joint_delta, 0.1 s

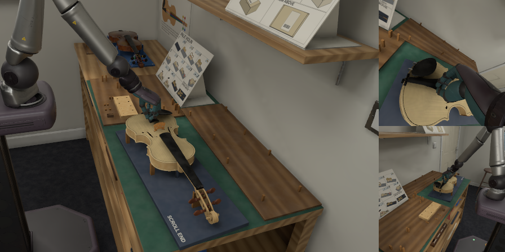R joints 31 22 12 123 8 -1 -15, 487 -127 137, 0 1 -100, 97 -25 0, 0, tips 16 40 124, 24 52 125, 6 52 125, -10 42 58, -22 41 53. Torso joints 707. Base. Camera 150 -1195 775, 37 77 -52, 92 -39 8

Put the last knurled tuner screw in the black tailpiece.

R237496243505595500565500t500504499i499498499m500498499r500500500l500500500 B500500500
